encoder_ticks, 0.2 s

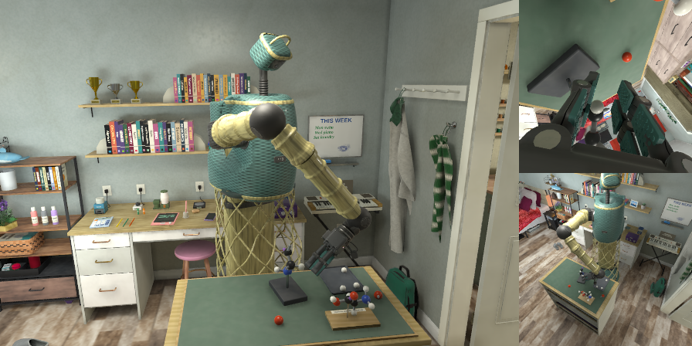R joints 105 8 40 99 99 90 -129, 655 -129 144, -9 -75 -66, 52 -60 61, 29. Torso joints 813. Camera 1572 -811 769, -86 44 -25, 46 89 -1
3240,2137,2505,3175,3171,3075,583,29,813

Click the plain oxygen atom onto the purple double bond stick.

3263,2180,2519,3215,3117,3003,597,29,813
